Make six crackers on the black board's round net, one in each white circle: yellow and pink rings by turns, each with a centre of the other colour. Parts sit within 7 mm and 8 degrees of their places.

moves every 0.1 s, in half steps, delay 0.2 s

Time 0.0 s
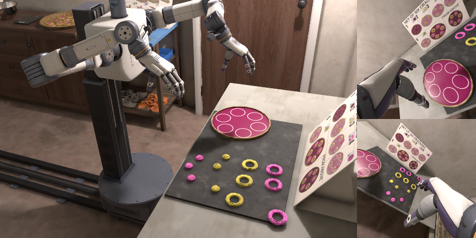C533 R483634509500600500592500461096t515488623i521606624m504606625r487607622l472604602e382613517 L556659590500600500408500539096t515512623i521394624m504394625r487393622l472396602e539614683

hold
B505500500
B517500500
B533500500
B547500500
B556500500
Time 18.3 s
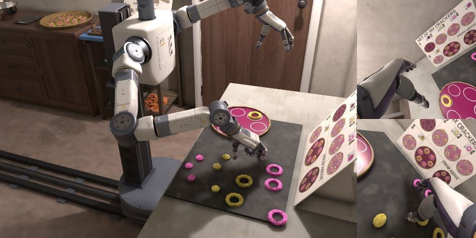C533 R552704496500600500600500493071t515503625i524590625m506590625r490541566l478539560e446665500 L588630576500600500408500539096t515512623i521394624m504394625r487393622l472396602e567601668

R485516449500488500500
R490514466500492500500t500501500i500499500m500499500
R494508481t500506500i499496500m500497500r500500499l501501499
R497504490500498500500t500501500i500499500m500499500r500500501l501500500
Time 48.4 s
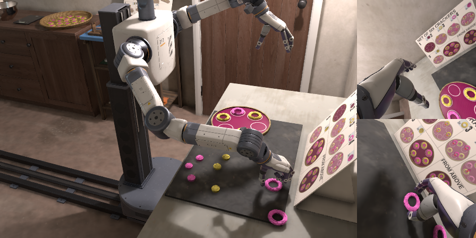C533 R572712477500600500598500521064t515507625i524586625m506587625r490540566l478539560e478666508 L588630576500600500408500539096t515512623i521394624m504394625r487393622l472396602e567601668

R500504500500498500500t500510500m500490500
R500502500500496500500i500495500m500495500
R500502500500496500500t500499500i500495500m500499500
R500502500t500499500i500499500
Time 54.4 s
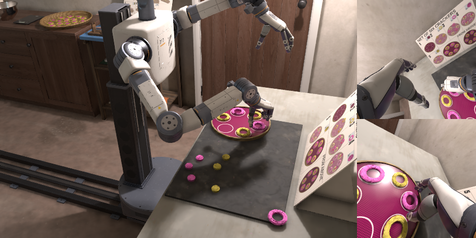C533 R576705561500600500586500551071t515504625i524589625m506590625r490540565l478540558e483676516 L588630576500600500408500539096t515512623i521394624m504394625r487393622l472396602e566601668

R492486390500538500500
R491490386500538500500l501499501e460478470
R491492386500536500500
R490496384498536501500
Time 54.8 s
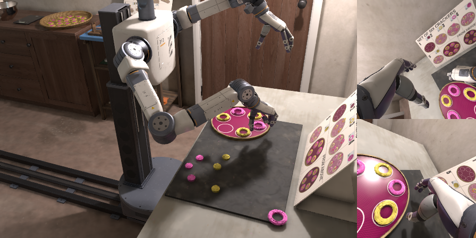C533 R575701542500600500596500528071t515504625i524589625m506590625r490540566l478540559e475673510 L588630576500600500408500539096t515512623i521394624m504394625r487393622l472396602e567601668

R490498387498536501500
R492500388500538500500
R491500386500538500500
R491502386500536500500
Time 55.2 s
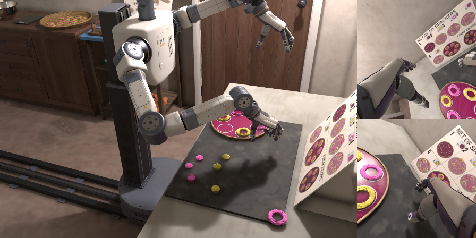C533 R573700516500600500600500500071t515504625i524589625m506590625r490540566l479539560e469670506 L588630576500600500408500539096t515512623i521394624m504394625r487393622l472396602e567601668

R491504386498536501500
R491506386498538501500
R491506388497536499500
R491506386499536498500
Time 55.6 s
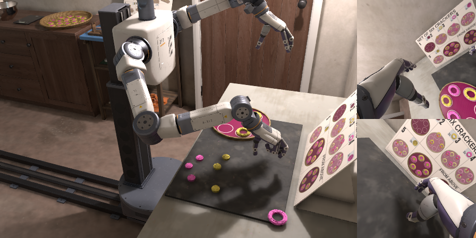C533 R571700496500600500597501478071t515504625i524589625m506590625r490540566l479539560e467668505 L588630576500600500408500539096t515512623i521394624m504394625r487393622l472396602e567601668

R491508386499536498500
R492512388500538500500
R492514388498538501500
R492514388498538501500e536476503
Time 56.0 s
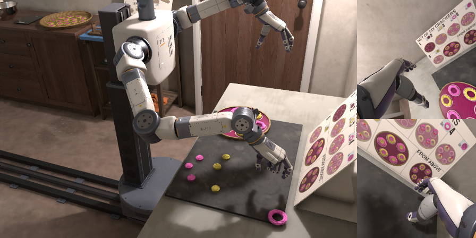C533 R569702470500600500587500451071t515504625i524589625m506590625r490540566l479539560e469666504 L588630576500600500408500539096t515512623i521394624m504394625r487393622l472396602e567601668

R493516396497536499500e540478505
R494516407497536499500
R495516429499532498500
R497512449498526501500
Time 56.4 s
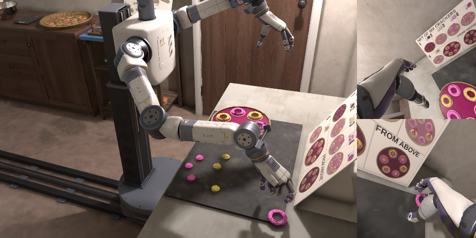C533 R568705451500600500574500432071t515504625i524590625m506590625r490540566l479539560e478662506 L588630576500600500408500539096t515512623i521394624m504394625r487393622l472396602e566601668

R499508466498518501500t500502500i500499500m500499500
R502506483498512501500t500507500i499497500m500496500r500500499l500501498
R501502493t500502500i500499500m500499500r499500500l500501500
R501502497t500506500i500496500m500496500r500500499l500500499
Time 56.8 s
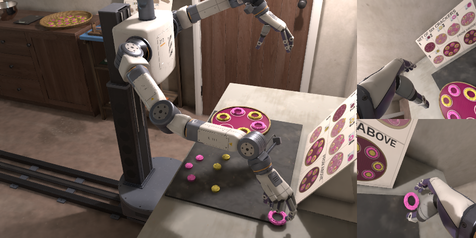C533 R567707441500600500561500421067t515506625i524588625m506588625r490540566l479539559e484659508 L588630576500600500408500539096t515512623i521394624m504394625r487393622l472396602e566601668

Rt500499500i500499500m500499500r500500501l500500501
hold
Rm500501500
hold
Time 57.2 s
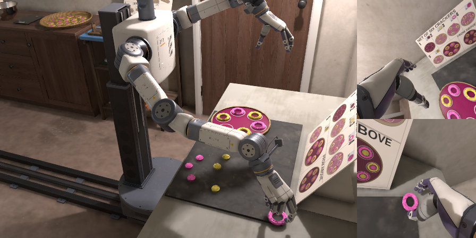C533 R567707441500600500560500420064t515508625i524586625m506586625r490540566l479539560e485659508 L588630576500600500408500539096t515512623i521394624m504394625r487393622l472396602e566601668

hold
R500512500
R500522500
R500526500
R500522500
R500516500
